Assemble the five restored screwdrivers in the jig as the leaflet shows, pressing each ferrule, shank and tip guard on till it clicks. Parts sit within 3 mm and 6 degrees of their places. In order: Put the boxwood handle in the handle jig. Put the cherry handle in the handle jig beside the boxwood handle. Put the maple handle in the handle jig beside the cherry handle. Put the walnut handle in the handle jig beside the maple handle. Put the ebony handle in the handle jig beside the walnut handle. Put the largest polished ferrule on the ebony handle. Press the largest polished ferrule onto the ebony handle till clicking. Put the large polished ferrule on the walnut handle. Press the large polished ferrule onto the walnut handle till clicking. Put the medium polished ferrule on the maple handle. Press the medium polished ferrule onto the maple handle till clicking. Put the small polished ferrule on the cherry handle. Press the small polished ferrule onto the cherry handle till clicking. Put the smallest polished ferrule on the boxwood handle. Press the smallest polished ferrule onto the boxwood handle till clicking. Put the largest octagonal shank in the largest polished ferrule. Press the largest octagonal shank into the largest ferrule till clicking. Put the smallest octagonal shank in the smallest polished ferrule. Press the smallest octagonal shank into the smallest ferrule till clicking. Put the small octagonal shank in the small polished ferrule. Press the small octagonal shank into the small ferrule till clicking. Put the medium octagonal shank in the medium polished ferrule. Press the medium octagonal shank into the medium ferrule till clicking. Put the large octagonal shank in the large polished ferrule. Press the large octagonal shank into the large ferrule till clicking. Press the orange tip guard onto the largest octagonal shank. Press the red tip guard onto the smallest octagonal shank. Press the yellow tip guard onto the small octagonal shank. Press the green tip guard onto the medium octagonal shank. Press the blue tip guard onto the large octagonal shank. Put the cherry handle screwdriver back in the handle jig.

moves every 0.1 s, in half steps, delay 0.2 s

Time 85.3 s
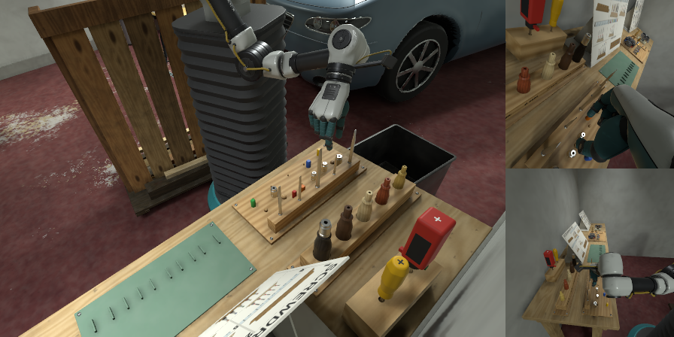C542 R544613396509599493441500420023t515520624i515574626m507544574r490540566l479539560e495589469

R522550531500508498500
R514524514500504498500
hold
R500498502500500500500
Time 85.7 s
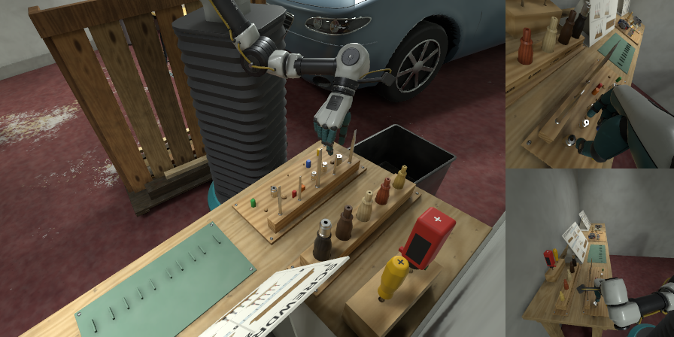C542 R549627406509599492433500426023t515520624i515574626m507544574r490540566l479539560e498589477

hold
hold
hold
hold
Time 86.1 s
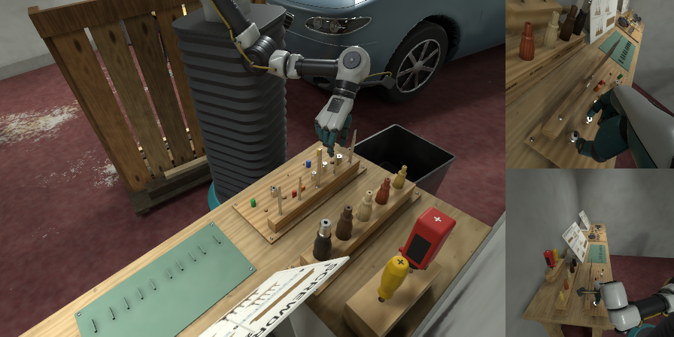C542 R549629406509599492432500427023t515520624i515574626m507544574r490540566l479539560e499589477

R500496502
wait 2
R500492502500496502500
R503486504503492504500
R503488508505488505500
R503496510507486507500
R503502510505486507500
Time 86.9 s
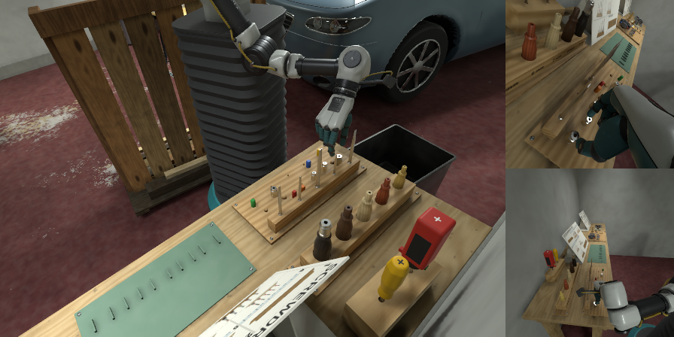C542 R549628406508599493434500425023t515520624i515574626m507544574r490540566l479539560e499589477

R503506508503490506500
R501504506503494504500
hold
hold
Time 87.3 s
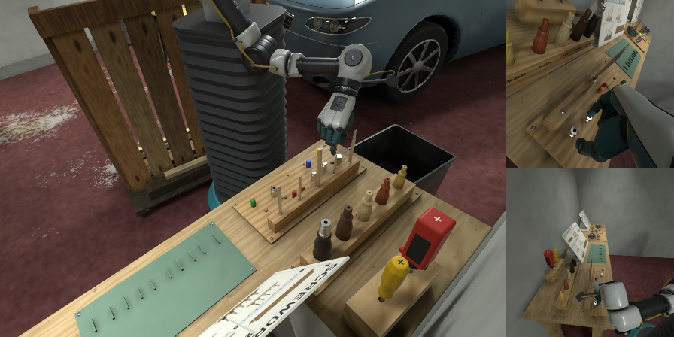C542 R550629408503600497441500419023t515520624i515574626m507544574r490540566l479539560e499588478

R500512500t500505500i500493500
R504530499
R504538499i500492499
R506536499t500504500i501492499
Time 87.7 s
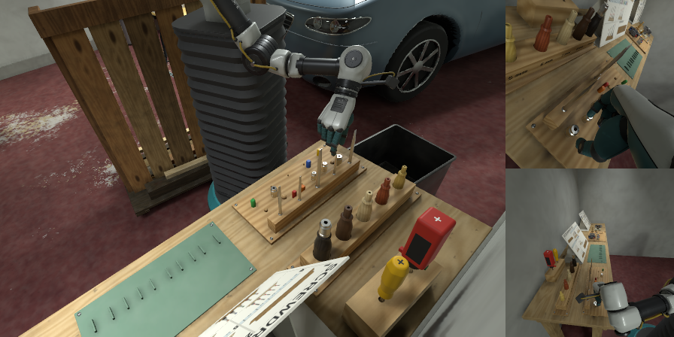C542 R550630408503600498442500418022t515521624i515572626m507544574r490540566l479539560e499588478

R504528499t500504500
R500516502t500504500i500496500
R498506502t500505500i500496500
Rt500505500i500496500
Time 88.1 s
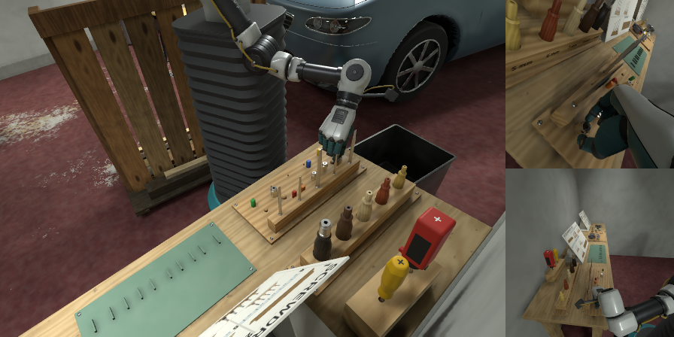C542 R551638407502600498442500418011t515527624i516562625m507544574r490540566l479539560e500588477

Rt500503499i500497499m500500499
Rt501507498i501494498m500500497r500500497l500500498
Rt501508497i501493497l501500497
R500494502t500509498i501492498m500500497r500500497
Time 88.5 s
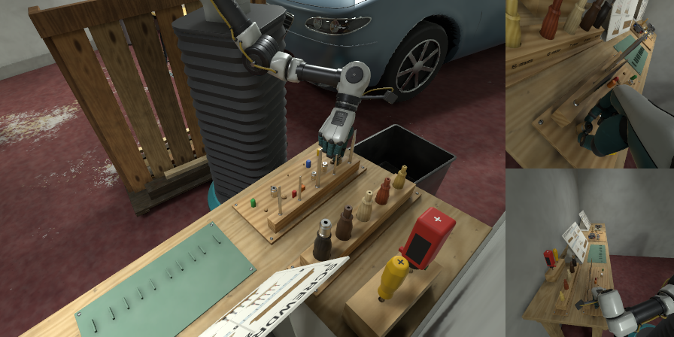C542 R551639407503600498442500418008t515529625i515560626m507544574r490540566l479539560e500588476

R500474502500500498500m500500497r500500497l501501497
R498450500498498498500m500500497
R491426493497492496500t501508498m500500497r500500497l500500498
R485410480495484495500m500500497r500501497l500500498
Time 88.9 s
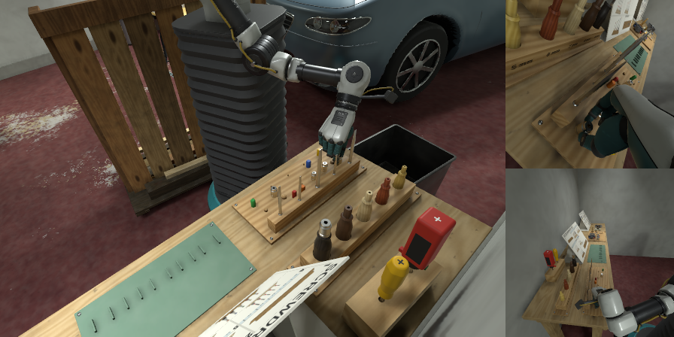C542 R551637407503600498442500418007t515530624i516560626m507544570r490540562l479540556e500588477

R481406462495480493500
R479414448497478494500m500500497r500501498l500501498
R485428429500478498500
R491442416500480502500
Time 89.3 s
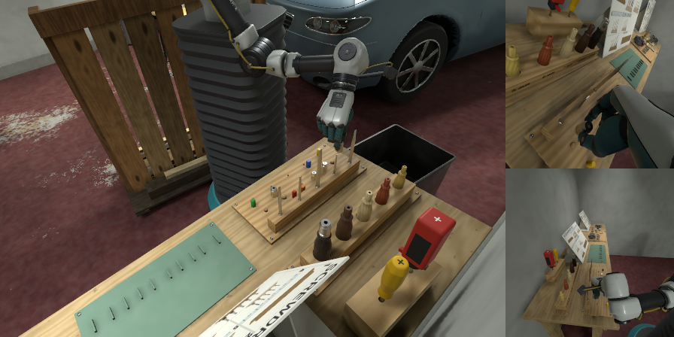C542 R549621402507600496450500413007t515530624i515560626m507544567r490541559l479540553e496590476

R494454408500484502500m500500498r500501499l500501499
R492466406501486504500
R485474403501486504500
R481478402500488502500
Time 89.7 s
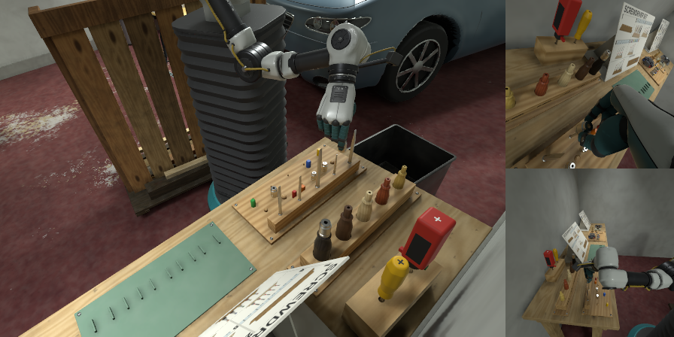C542 R546609385508600497463500407007t515530624i515560626m507544564r490541557l478541552e494586461

R479480400498490502500
R479482404498492502500
R481484402500492502500
R481484406500492502500
